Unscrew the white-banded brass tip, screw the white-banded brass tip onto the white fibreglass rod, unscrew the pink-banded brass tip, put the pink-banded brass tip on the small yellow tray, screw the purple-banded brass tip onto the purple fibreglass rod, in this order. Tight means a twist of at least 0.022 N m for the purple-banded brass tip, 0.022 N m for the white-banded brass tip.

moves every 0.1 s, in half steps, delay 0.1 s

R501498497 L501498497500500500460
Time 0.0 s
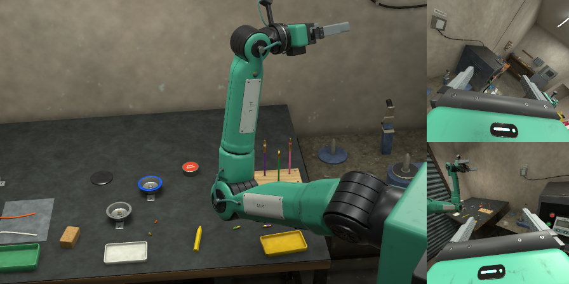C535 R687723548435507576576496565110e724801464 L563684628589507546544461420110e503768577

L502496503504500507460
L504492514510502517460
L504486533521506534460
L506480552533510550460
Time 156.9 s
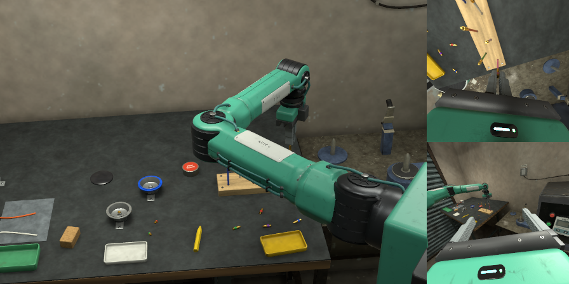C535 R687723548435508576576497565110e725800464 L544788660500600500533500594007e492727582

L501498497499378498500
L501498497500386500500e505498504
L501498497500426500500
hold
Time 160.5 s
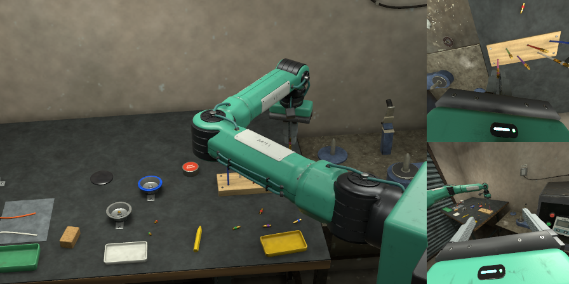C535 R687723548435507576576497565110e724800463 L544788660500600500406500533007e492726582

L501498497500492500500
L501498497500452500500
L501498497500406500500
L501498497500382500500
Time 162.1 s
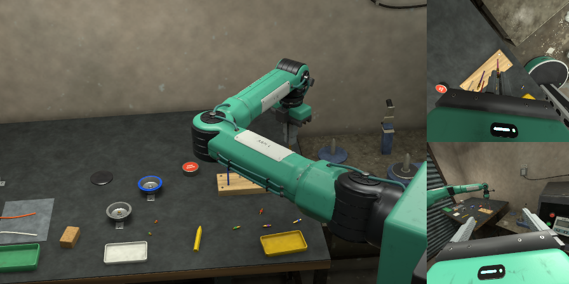C535 R687723548435508576576497565110e724800463 L544788660501600499573499432007e492727582

L502498499501378502500e502494503
L501498497500378500500
L501498497502378499500
L501498497500378500500
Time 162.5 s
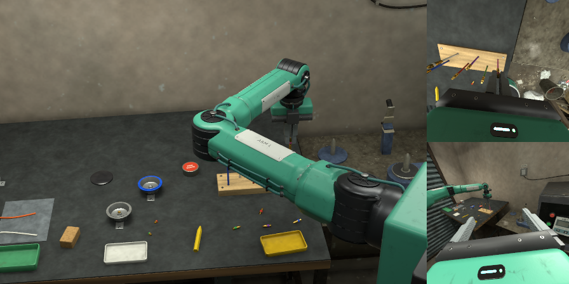C535 R687723548435507576576497565110e724800463 L544788660500600499599500513007e492726582

L501498497500378500500
L501498497500378500500
L501498497500378500500
L501498497500378500500
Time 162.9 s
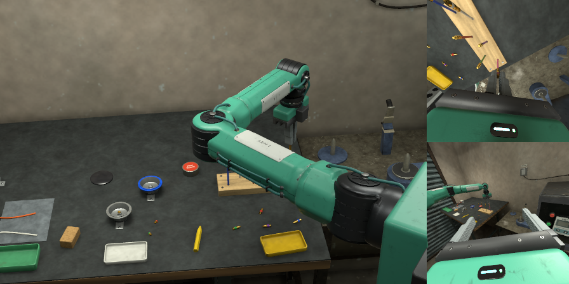C535 R687723548435508576576497565110e724800463 L544788660501600500543500590007e492727582

L501498497500380500500
L501498497500378500500
L501498497500386500500e503494505
L501498497500426500500
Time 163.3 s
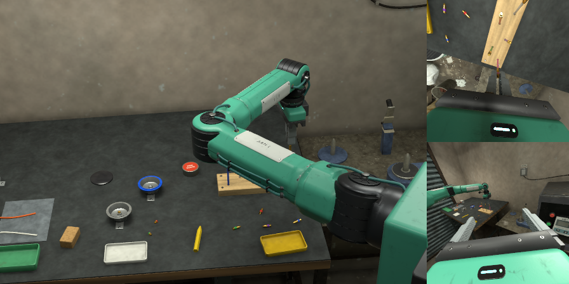C535 R687723548435508576576497565110e724800463 L544788660500600500468500595007e492727582

L501498497499472498500
hold
L501498497500500500500
hold
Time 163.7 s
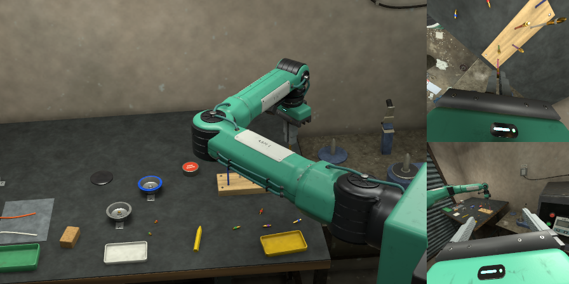C535 R687723548435508576576497565110e725800464 L544788660501600500439501580007e492726582

L501498497500508500510
L501498497500550500509
L501496497500594500500
L501496497500616500500
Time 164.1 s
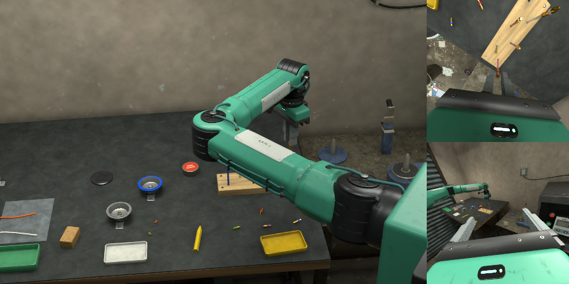C535 R687723548435508576576497565110e725801464 L544788660500600499469501595016e492727582

L501496497502620499500
L501498497502622499500
L501498497501622502500
L501498497501622502500
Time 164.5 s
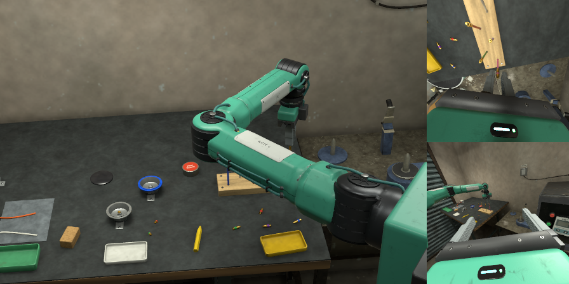C535 R687723548435508576576497565110e725801464 L544788660501600500544500590016e492727582

L501496497500622500500
L501496497502622499500e501494502
L501496497502622499500
L501496497500622500500
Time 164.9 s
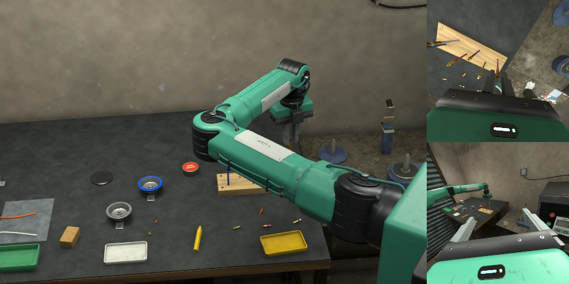C535 R687723548435508576576497565110e724800463 L544788660501600500599499513016e492726582

L500498496500622500500
L501498497500622500500
L499498498502622499500
L501496497502622499500
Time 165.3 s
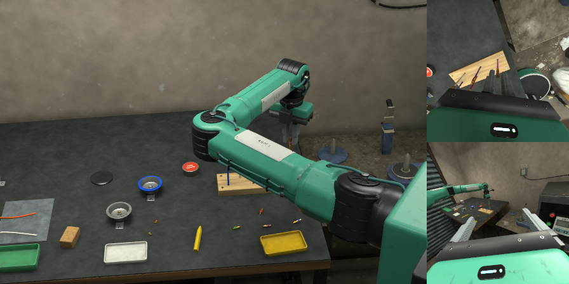C535 R687723548435508576576497565110e724800463 L544788660500600499580499440016e492727582

L501496497500622500500
L501498497501622502500
L501498497500622500500e502494503
L501496497500622500500
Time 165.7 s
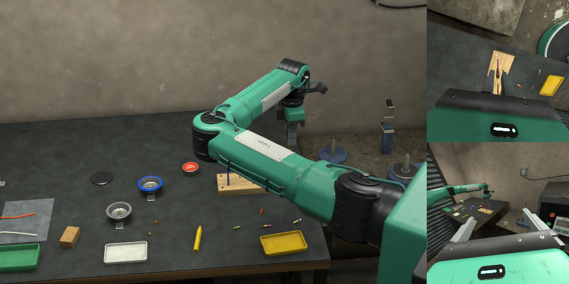C535 R687723548435508576576497565110e724800463 L544788660500600500504500400016e492727582

L501494497502622499500
L501498497500622500500
L501498497500622500500
L501498497500622500500
